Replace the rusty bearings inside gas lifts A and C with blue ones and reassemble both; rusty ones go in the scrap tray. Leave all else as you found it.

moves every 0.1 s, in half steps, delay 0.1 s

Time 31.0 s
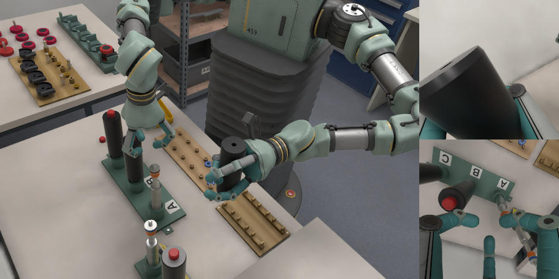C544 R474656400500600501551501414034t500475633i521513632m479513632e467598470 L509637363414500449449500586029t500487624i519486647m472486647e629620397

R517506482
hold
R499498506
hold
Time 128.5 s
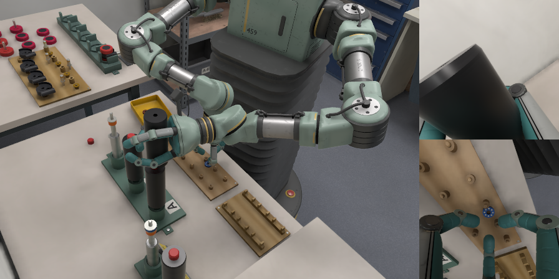C544 R514705442500600500594500466031t500476633i520512632m480511632e457631480 L468637383406500465465500594028t500486623i521482649m479490647e591618394

R499540502
R501536503
R501530503
R501518503
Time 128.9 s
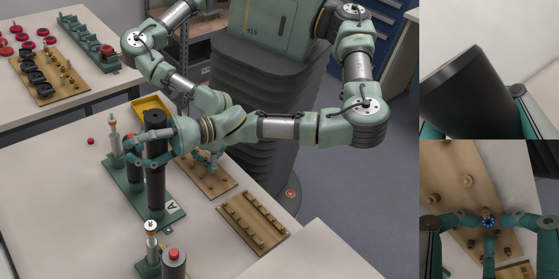C544 R514713442500600500595500470034t500475632i521512632m478512632e458636481 L468637383406500465465500594027t500487623i521482649m479490647e591619394

hold
Rm500501501
Rt500500501i501501501
hold
Rt500504501i497499501m503499501
Rt500505501i496498501m504498501
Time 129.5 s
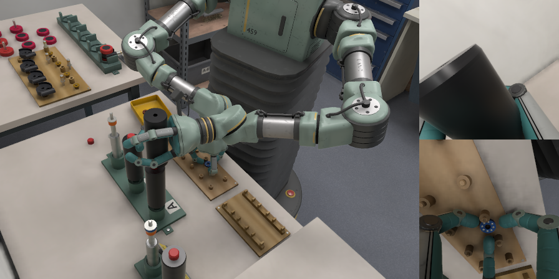C544 R514715442500600500595500470034t500475632i521512632m479512632e459638481 L468637383406500465465500594027t500486623i521482649m479490647e590619394

hold
Rt500504500i496498500m504498500
Rt500503500i496498500m504498500
Rt500503500i496498500m504498500
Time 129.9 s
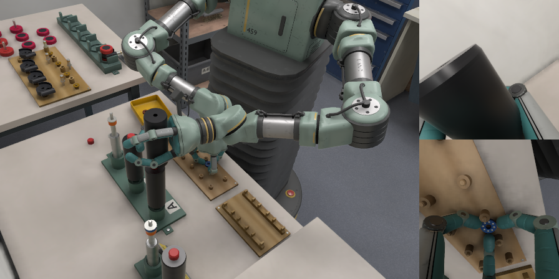C544 R514715442500600500595500470024t500480633i517510632m482510632e459638481 L468637383406500465465500594028t500485622i521482649m478490647e590619394

Rt500503500i496498500m504498500
Rt500499500i500499500m500499500
Rt500502498i496497497m504497497
Rt500506496i491495494m509495494
